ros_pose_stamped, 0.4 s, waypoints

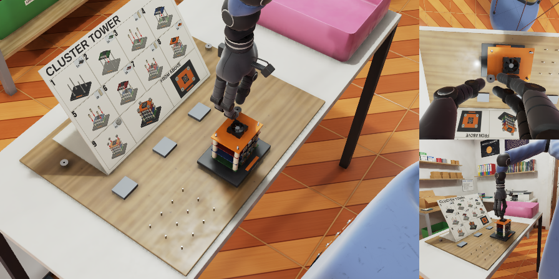R 594 -78 146, 0 1 -100, -31 95 1, 18, tips 0 -20 177, 15 25 180, -15 18 178. Camera -79 463 1088, 51 -35 -78, -57 -82 0
pose: {position: {x: 0.5936, y: -0.0777, z: 0.1463}, orientation: {x: 0.158, y: -0.987, z: -0.005, w: 0.001}}
gripper: {position: 0.0185}
thumb: {thumb_x: 0.0000, thumb_y: -0.0196, thumb_z: 0.1766}
index: {index_x: 0.0152, index_y: 0.0247, index_z: 0.1797}
middle: {middle_x: -0.0152, middle_y: 0.0180, middle_z: 0.1779}

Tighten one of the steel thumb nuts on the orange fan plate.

pose: {position: {x: 0.5930, y: -0.0786, z: 0.1460}, orientation: {x: 0.509, y: -0.861, z: -0.018, w: 0.009}}
gripper: {position: 0.0144}
thumb: {thumb_x: 0.0000, thumb_y: -0.0200, thumb_z: 0.1759}
index: {index_x: 0.0152, index_y: 0.0180, index_z: 0.1781}
middle: {middle_x: -0.0152, middle_y: 0.0181, middle_z: 0.1780}
